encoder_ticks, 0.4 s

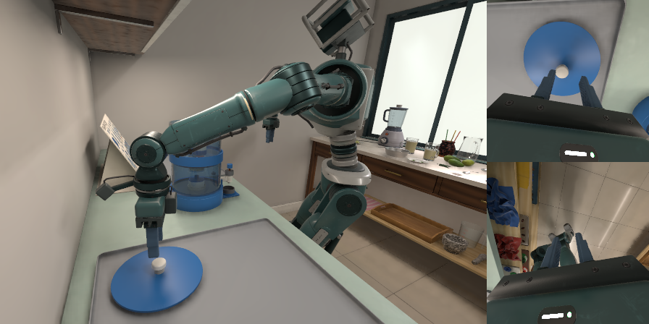R joints 77 80 -91 132 -101 81 72, 316 -308 152, 0 0 -100, -34 -94 0, 29. L joints 91 75 -122 57 -71 64 5, 396 643 85, 1 0 -100, 45 -89 1, 46. Torso joints 432. Base. Camera 112 1017 407, 25 -93 -28, -96 -27 6
2929,2960,1007,3549,900,2972,2872,29,3081,2899,660,2697,1239,2775,2102,46,432,0,0,2048

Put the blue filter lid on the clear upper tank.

2929,2960,1007,3549,900,2972,2872,29,3059,2906,660,2688,1253,2758,2090,46,432,0,0,2048
